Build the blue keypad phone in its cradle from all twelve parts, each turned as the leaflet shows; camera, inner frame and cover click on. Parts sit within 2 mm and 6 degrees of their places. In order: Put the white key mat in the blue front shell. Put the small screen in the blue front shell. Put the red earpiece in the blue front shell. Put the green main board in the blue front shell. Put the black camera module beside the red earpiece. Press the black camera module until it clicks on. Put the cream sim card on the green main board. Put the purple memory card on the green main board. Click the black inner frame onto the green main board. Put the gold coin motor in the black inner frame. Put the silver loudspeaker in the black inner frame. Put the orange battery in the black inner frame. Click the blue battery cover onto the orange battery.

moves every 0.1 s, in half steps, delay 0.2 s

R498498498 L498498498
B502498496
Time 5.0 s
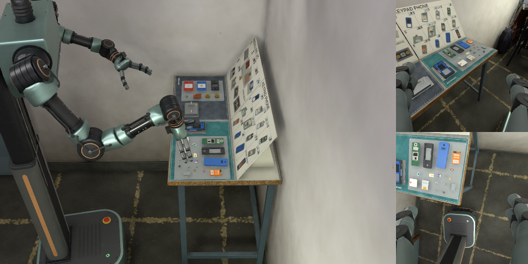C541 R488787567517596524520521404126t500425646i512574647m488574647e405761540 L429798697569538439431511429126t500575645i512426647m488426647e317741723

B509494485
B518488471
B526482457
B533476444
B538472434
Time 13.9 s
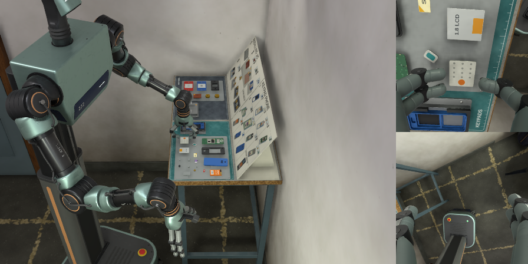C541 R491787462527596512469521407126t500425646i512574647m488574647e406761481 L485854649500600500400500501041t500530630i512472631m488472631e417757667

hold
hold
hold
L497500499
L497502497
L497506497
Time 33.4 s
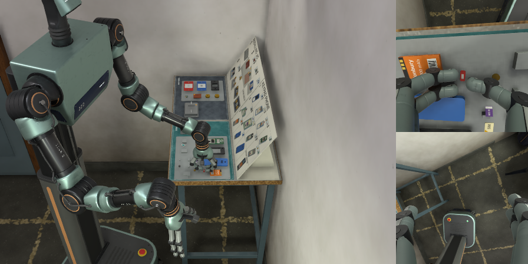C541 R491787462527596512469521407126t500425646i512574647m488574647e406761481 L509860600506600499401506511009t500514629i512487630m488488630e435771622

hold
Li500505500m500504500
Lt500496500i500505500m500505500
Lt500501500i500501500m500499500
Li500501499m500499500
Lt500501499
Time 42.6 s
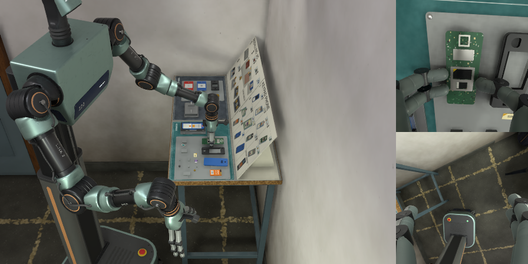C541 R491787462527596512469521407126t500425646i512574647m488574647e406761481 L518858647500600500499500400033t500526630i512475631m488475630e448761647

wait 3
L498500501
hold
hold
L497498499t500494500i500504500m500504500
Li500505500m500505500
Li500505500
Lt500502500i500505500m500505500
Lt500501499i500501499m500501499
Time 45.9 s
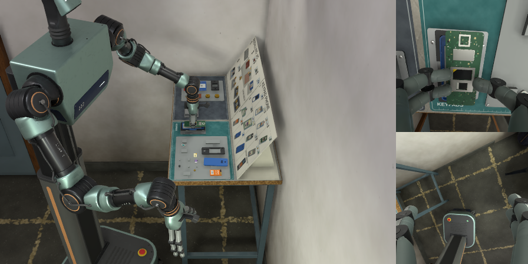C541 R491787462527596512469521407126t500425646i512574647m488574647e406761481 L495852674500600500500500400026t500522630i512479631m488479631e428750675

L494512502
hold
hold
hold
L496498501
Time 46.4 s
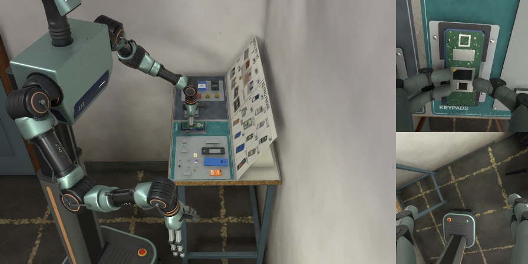C541 R491787462527596512469521407126t500425646i512574647m488574647e406761481 L494855675500600500500500400026t500522630i512479631m488479631e428751673

L496500501
L496502501502500499500
L497502499
L497502499
hold
hold
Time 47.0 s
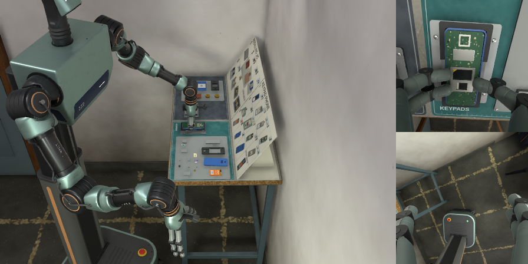C541 R491787462527596512469521407126t500425646i512574647m488574647e406761481 L494856675500600500500500400026t500522630i512479631m488479631e428751673

hold
hold
L499496498
hold
hold
L498500501
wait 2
L497498499
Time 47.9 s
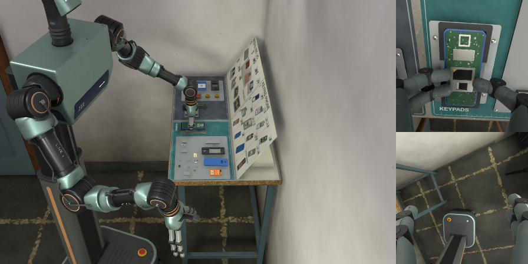C541 R491787462527596512469521407126t500425646i512574647m488574647e406761481 L494856675500600500500500400026t500522630i512479631m488479631e428752672

hold
Lt500499500i500501500m500501499
Lt500501500i500501500m500501500
Lt500502500i500498500m500498500
Lt500503500i500497500m500497500
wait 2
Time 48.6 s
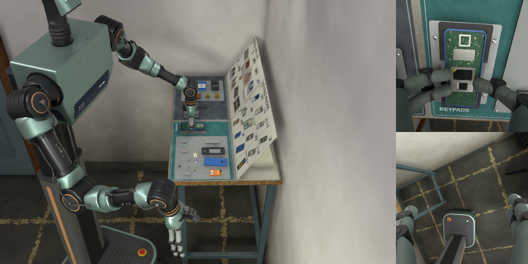C541 R491787462527596512469521407126t500425646i512574647m488574647e406761481 L494856675500600500500500400028t500524629i512478631m488478630e428752672

hold
hold
L497488497t500493500i500505500m500508500
L496476491m500510500
L494472474i500505500m500505500
L490476452t500497500i500505500m500505500
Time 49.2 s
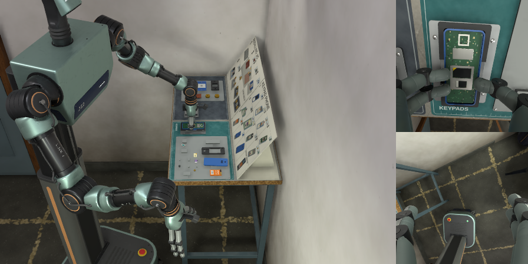C541 R491787462527596512469521407126t500425646i512574647m488574647e406761481 L494853674500600501500501400020t500519630i512481631m488483631e427750674

L482480423i500505500
L479482399t500498500i500505500
L477486378t500497500i500503500
L477490371t500499499i500501499m500502499
L476496370t500498500i500501500m500501500
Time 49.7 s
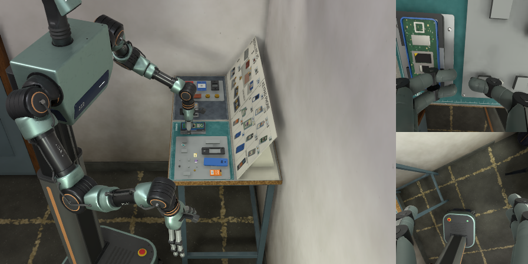C541 R491787462527596512469521407126t500425646i512574647m488574647e406761481 L490849653500600501500501400013t500516630i512486631m488486631e421754670

L474500370t500499499i500502499m500501499
L476504376t500499500i500500501m500499500
L479508381
L481512404
L484514422
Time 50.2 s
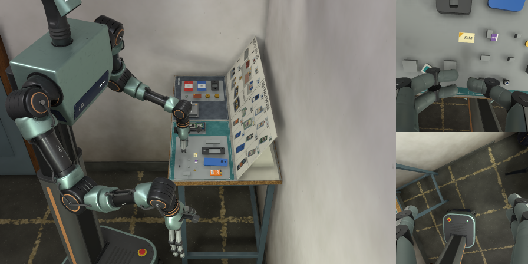C541 R491787462527596512469521407126t500425646i512574647m488574647e406761481 L484850617500600500500500400011t500515629i512487631m488487630e412768646

L487514447
L492514462
L493516477
L497516486
L498510494
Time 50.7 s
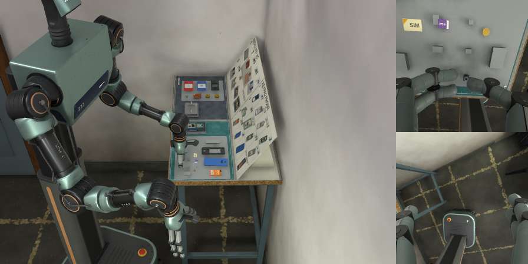C541 R491787462527596512469521407126t500425646i512574647m488574647e406761481 L482854606500600501500501400011t500515629i512487631m488487630e410771631

hold
hold
hold
L498498501
hold
hold
L499500503
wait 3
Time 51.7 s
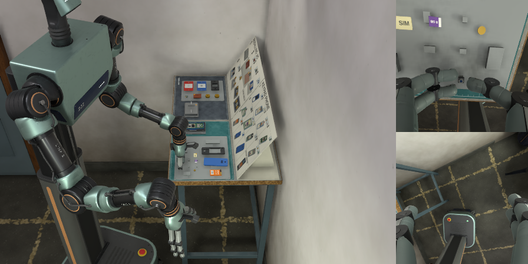C541 R491788462527596512469521407126t500425646i512574647m488574647e406761481 L482855605500600501500501400011t500515629i512487631m488487630e410771630

L498500501
L498504501
L498506501
L498506501
L500506500
L500506500
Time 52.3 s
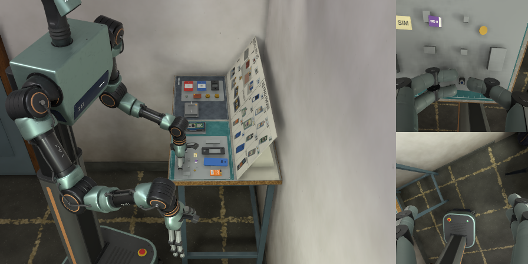C541 R491787462527596512469521407126t500425646i512574647m488574647e406761481 L481857605500600501500501400011t500515629i512487631m488487630e411771630

hold
hold
hold
Lt500495500i500506499m500504500
hold
Lm500505500
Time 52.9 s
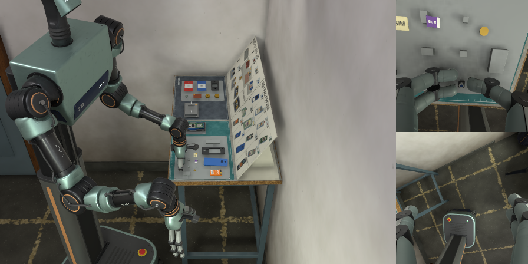C541 R491787462527596512469521407126t500425646i512574647m488574647e406761481 L482858605500600500500500400007t500513629i512489631m488488630e411772630

Lt500496500i500505500m500505500
Lt500501500i500500501m500501500
Lt500500499i500500499m500501499
Li500499499
Lt500497499i500502499m500502499
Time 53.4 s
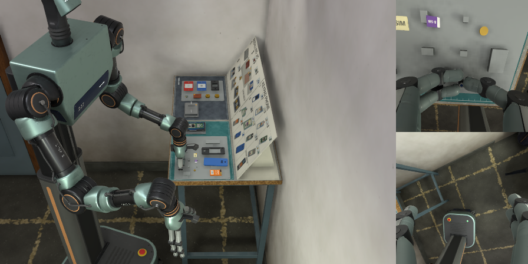C541 R491788462527596512469521407126t500425646i512574647m488574647e406761481 L482858605500600501500501400002t500511629i512493631m488490631e411772630

hold
hold
Lt500498499
L499494503
L499486503
L501476508
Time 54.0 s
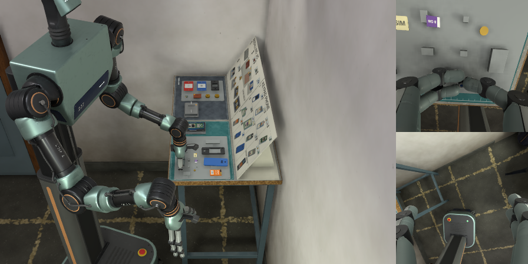C541 R491787462527596512469521407126t500425646i512574647m488574647e406761481 L482858605500600501500501400001t500510630i512495630m488490631e411772630

L506470519
L514470542498502501500
L525472570
L536476596500502500500
L542482610500502500500
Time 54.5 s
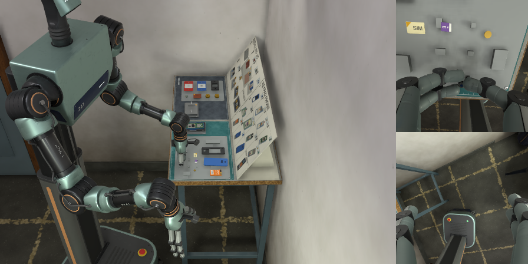C541 R491788462527596513469521407126t500425646i512574647m488574647e406761481 L484851611500600500499500400000t500510630i512495630m488490631e413770640

L544488622500504500500
L548492625
L548496625500502500500
L547500623500502500500
L545504618499504498500
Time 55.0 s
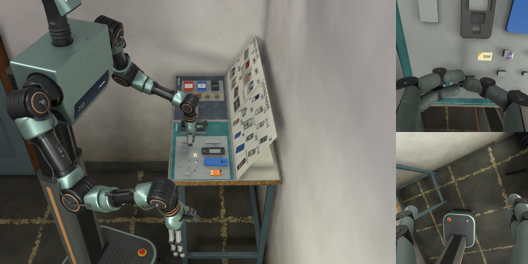C541 R491787462527596512469521407126t500425646i512574647m488574647e406761481 L497848644500600500497500400000t500510630i512495630m488490631e425760662

L538508606
L531510583
L523512562
L514512542500502500500
L511512532
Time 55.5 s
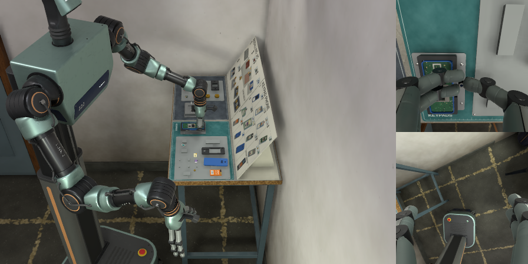C541 R491787462527596512469521407126t500425646i512574647m488574647e406761481 L507851670500600499495499400000t500510630i512495630m488490631e437754667

L506512521
L502512510502500499500
L500508504
hold
hold
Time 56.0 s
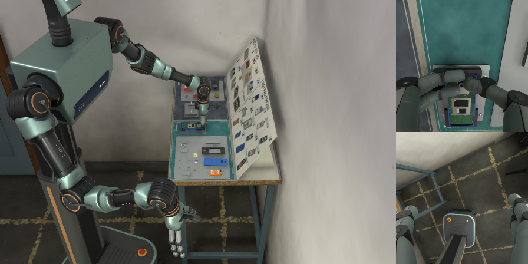C541 R491787462527596512469521407126t500425646i512574647m488574647e406761481 L509855675500600499494499400000t500510630i512495630m488490631e442754665

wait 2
L497498499
L497500499
L496500500502500499500m500504498
L497500499
L497502499
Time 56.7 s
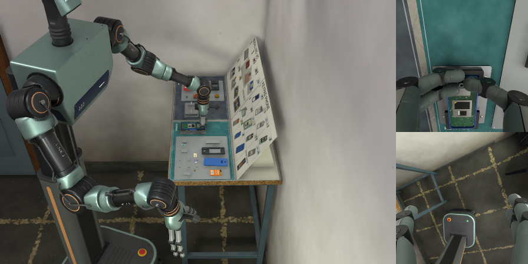C541 R491787462527596512469521407126t500425646i512574647m488574647e406761481 L509855675500600499494499400000t500510630i512495630m488490631e442754664

hold
hold
Lt500499499m500503498
Lt500499500m500501500
Lt500501500i500499500m500499500
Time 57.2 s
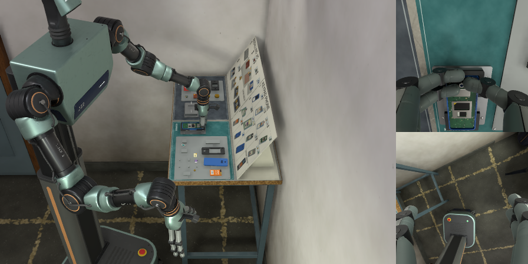C541 R491787462527596512469521407126t500425646i512574647m488574647e406761481 L509855675500600500494500400001t500510630i512495630m488490631e442755664

Lt500502500i500497500m500497500
Lt500504500i500496500m500496500
Lt500505500i500492501m500495500
Li500493501m500497500
Li500494501
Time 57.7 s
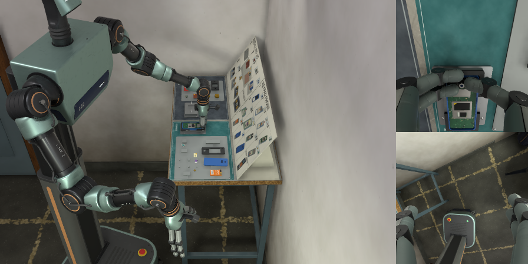C541 R491787462527596512469521407126t500425646i512574647m488574647e406761481 L509856675500600500494500400006t500513630i512492630m488487631e442755664

hold
hold
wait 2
L497496499
L497492499
L497488499
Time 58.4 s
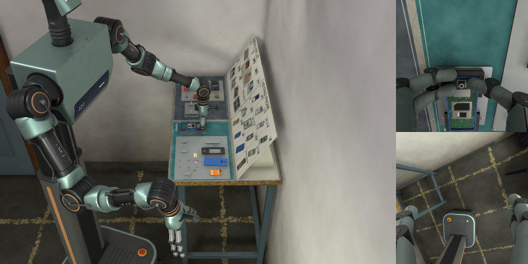C541 R491787462527596512469521407126t500425646i512574647m488574647e406761481 L509855675500600500494500400013t500516630i512485631m488485631e442755664

hold
L496494500
hold
hold
hold
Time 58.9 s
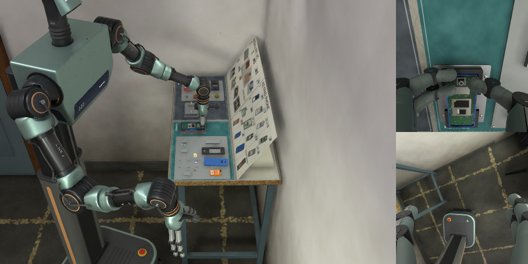C541 R491787462527596512469521407126t500425646i512574647m488574647e406761481 L509854675500600500494500400013t500516630i512485631m488485631e441754665

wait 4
L496496501
L496496506504500499500
L495494509508500499500
L495494509508500499500
L495496509508500499500
L496498510509500501500
L495498509511500500500
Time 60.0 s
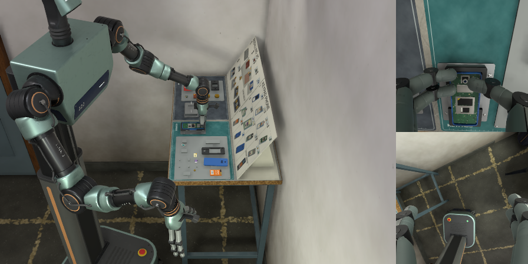C541 R491787462527596512469521407126t500425646i512574647m488574647e406761481 L508853677501600505494505400013t500516630i512485631m488485631e439754666

L495498509510500498500
L494502507
L497504503
L498504501
L497506499
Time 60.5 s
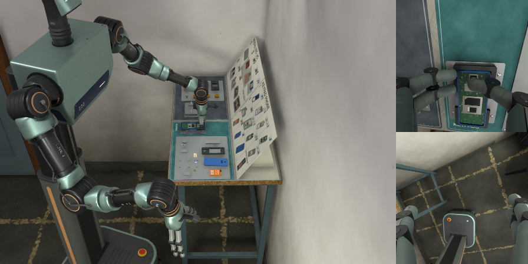C541 R491787462527596512469521407126t500425646i512574647m488574647e406761481 L507854679501599512494512401013t500516629i512485631m488485631e439755665

L498508501
L498510501
L496512501t500502503
L497514503t500503503
L497514503t500504504
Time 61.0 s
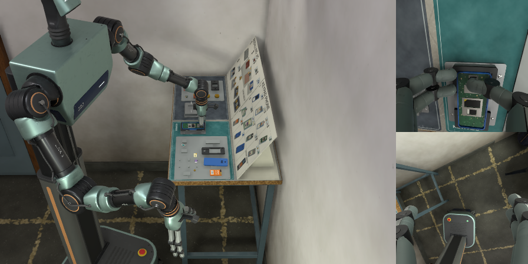C541 R490788462527596512469521407126t500425646i512574647m488574647e406761481 L507855679502599511494511401011t500514627i512485631m488485631e439755664

L497516503t500505505
L497516503t500505506
L500500504500500500500t500506507
Lt500507508
L499504503
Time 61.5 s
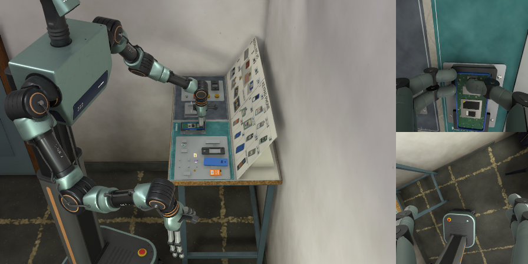C541 R490788462527596513469521407126t500425646i512574647m488574647e406761481 L507856679502599511494511401011t500513626i512485631m488485631e440755664

Lt500506506
hold
hold
L497494499503498501500t500511505i500496500m500496500
L496482495t500521504i500487500m500487500
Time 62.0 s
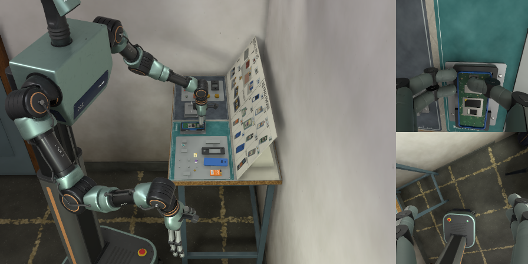C541 R490787462527596512469521407126t500425646i512574647m488574647e406761481 L507855679502599511494511401013t500515629i512485631m488485631e439755665

L494478479t500530504i500479505m500480505
L491478461503500501500t500526505i500481508m500481508
L484482433503498501500t500508503
L482486412504496500500t500496501m500494503
L479490394504496500500t500492500
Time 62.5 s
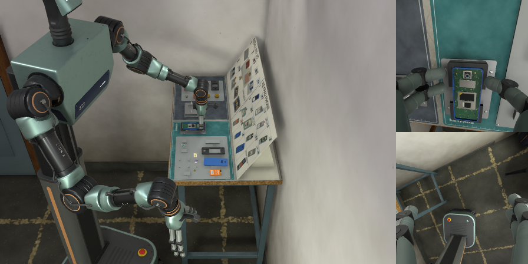C541 R491787463527596512469521407126t500425646i512574647m488574647e406761481 L506851673501599513495513401063t500546637i512465637m488465637e435755666

L479494388504496500500t500495499
L481500392
L482502400503498501500t500500501
L484504416504498500500t500501501
L487506434
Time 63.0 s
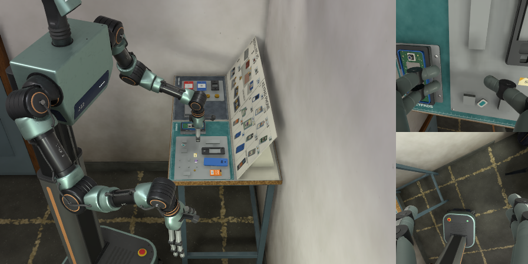C541 R491787462527596512469521407126t500425646i512574647m488574647e406761481 L501850644500599516498516401059t500539637i512462639m488462639e428765652

L490508452502498499500
L492510464
L494510479
L497510486
L497506493
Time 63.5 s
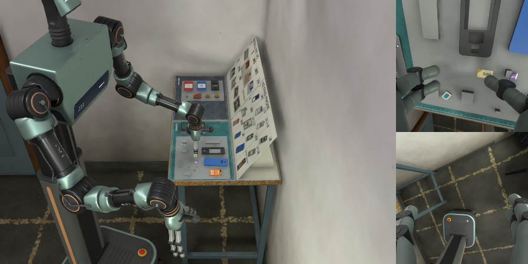C541 R491787462527596512469521407126t500425646i512574647m488574647e406761481 L499852631500598518499518402060t500540638i512462639m488462639e427769641

L497502497
hold
hold
hold
hold
L499500503
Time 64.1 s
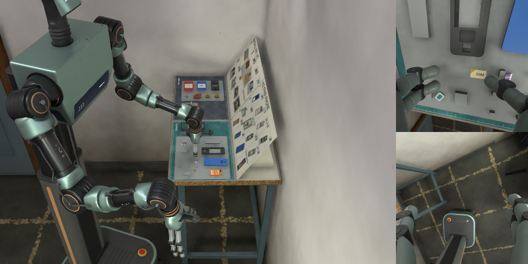C541 R491787462527596512469521407126t500425646i512574647m488574647e406761481 L499853630500598518499518402060t500540638i512462639m488462639e427769640

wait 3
L496500501
L497502503497498499500
L497506503
L496506501499500498500
L497506499
